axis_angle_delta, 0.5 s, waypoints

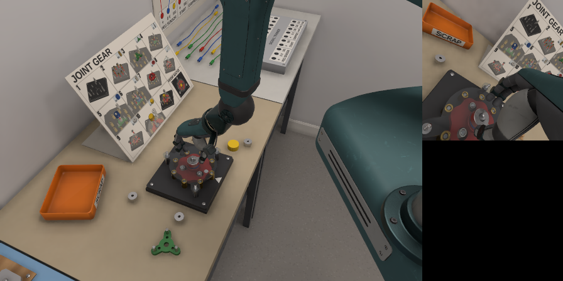R 387 364 101, 0 0 -100, 69 72 0, 44, tips 15 18 124, 24 76 125, 7 77 125. Base. Camera -177 401 733, 69 -11 -72, -15 -99 1

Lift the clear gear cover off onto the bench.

position: 0.2 -0.1 -2.5; rotation: -0.06 -0.99 -0.11 0.4; gripper: 4.4; thumb: 0.0 0.0 0.0; index: 0.0 0.0 0.0; middle: 0.0 0.1 0.0
base: 0.0 0.0 0.0
